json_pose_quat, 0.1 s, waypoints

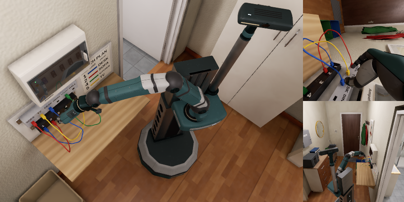R -40 -728 296, -57 -41 -71, 61 -79 -4, 21, tips 16 22 124, 15 72 125, 6 43 73. Base. Camera 527 -561 1373, -43 23 -87, 30 95 11
{"arm": {"position": [-0.040, -0.728, 0.296], "rotation": [0.107, 0.874, 0.306, -0.363], "gripper": 0.021, "thumb": [0.016, 0.022, 0.124], "index": [0.015, 0.072, 0.125], "middle": [0.006, 0.043, 0.073]}, "base": [0.000, 0.000, 0.000]}

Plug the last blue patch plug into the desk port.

{"arm": {"position": [-0.021, -0.708, 0.298], "rotation": [0.108, 0.871, 0.318, -0.358], "index": [0.015, 0.071, 0.125], "middle": [0.006, 0.044, 0.073]}}
